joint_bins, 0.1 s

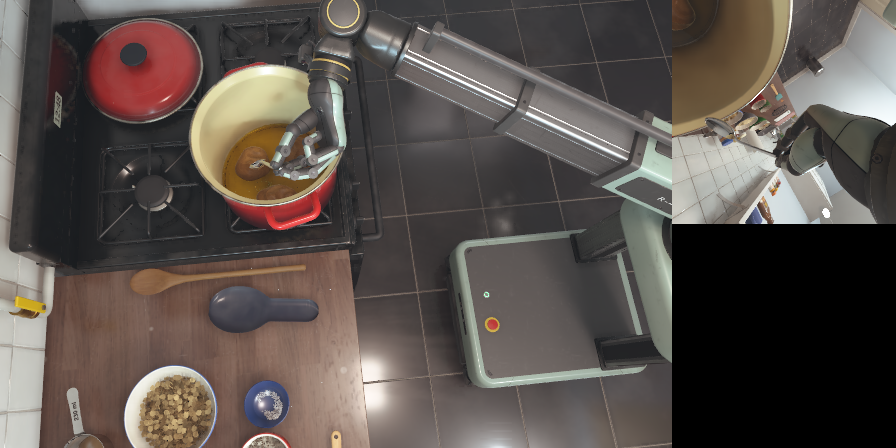R joints 28 99 158 158 75 -101 159, 783 -135 344, 79 62 4, -51 68 -52, 0, tips 14 40 124, 24 50 126, 6 52 125, -11 43 56. Torso joints 700. Camera 739 177 1059, -4 -29 -96, -100 10 1

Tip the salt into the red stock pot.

119 131 127 127 106 123 109 0 128 128 128 128 128 128 128 128 128 128 128 128 128
